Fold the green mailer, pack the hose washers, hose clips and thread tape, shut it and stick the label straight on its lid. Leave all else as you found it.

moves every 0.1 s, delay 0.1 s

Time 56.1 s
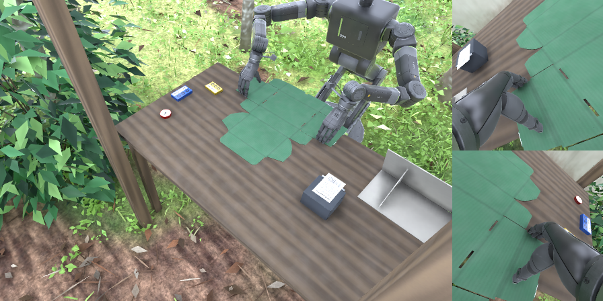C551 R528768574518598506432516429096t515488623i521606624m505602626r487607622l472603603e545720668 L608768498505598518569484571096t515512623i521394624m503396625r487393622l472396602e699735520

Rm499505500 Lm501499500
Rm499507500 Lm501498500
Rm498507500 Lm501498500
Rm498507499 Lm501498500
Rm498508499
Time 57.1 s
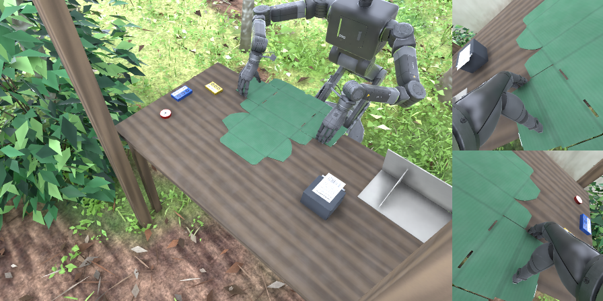C551 R528767574518598506432517429096t515488623i521606624m503610625r487607622l472603603e545720668 L608767498505598518569484571096t515512623i521394624m504393626r487393622l472396602e699734520

R512475490498490500500m501497500 L506472520496506509500t500493502i500504501m500503499
R519483483497485499500m501496500 L509480530493510513500t500499500r500501500l500501500
R524491475496480499500 L511489538491513516500t500496501i500504501m500505500r500504500l500501501
R528499471495476499500 L512494543490515519500t500494500i500506500m500505500r500505500l500505503
R529502470495475499500 L512497545490515520500i500506500m500505500r500505500
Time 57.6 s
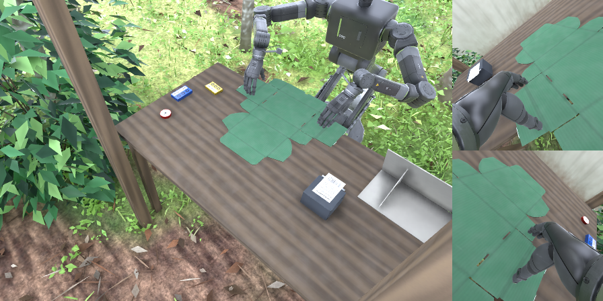C551 R536759566517598506451514414096t515488623i521606624m504607625r487607622l472603603e545718664 L611757511487599507580507560094t515508624i521400625m504397625r488398622l472398603e710735520

R528502471495476499500e506505476 L512497544490515520500t500495500i500504500m500505500r500505500l501507503
R528502471495476499500 L512498544490515519500t500495500i500505500m499505500r500505500l500504502
R528502471494475499500 L512498545490516519500t500494500i500505500m499509500r500505500
R528502472495476499500 L511498544490516520500t500494500i500505500m500505500r500505500l500504502e537502516
R528502471495476499500 L511499543490516520500t500495500i500505500m500508500r500509500l500507502
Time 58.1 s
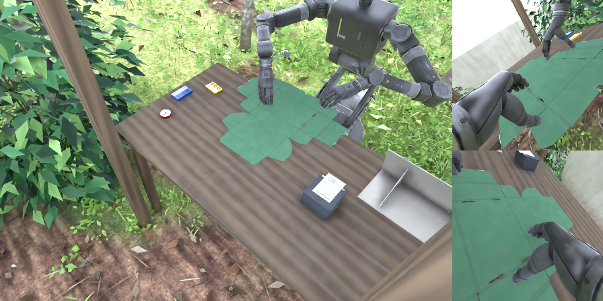C551 R549760552517598505489507401096t515488623i521606624m504607625r487607622l472603603e548721651 L615756531457590498584541535077t515499624i521408625m504406625r488405622l472405607e733740527

R528502471495476499500 L509501540490515519500t500495500i500505500r500505500l500504501
R526504473495477499500 L506504538491514518500t500495500i500505500m500505500r500505500l500506501
R523505476495480500500 L503509537492513517500t500495500i500505500m500505500r500505500l500505500
R517508482496484500500 L498516535493511513500t500495500i500505500m500505500r500505500l500505500
R510513490498490500500 L492524532496507508500t500499500i500501500m500501500r500505500
